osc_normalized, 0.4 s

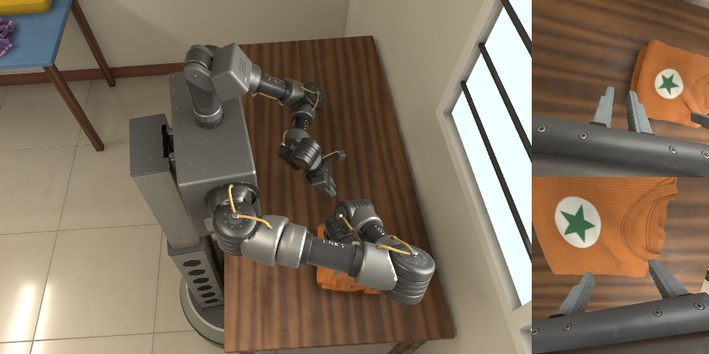R 342 -223 133, 0 0 -100, 4 -100 0, 80. L 390 -8 182, 42 -16 -89, -22 -97 7, 20. Base. Camera 95 -693 1427, 6 53 -85, 98 -18 -4

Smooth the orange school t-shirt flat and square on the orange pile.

[0.015, -0.046, -0.012, 0.000, 0.000, 0.000, 0.27, 0.000, 0.000, 0.000, 0.000, 0.000, 0.000, 0.64, 0.000, 0.000, 0.000]
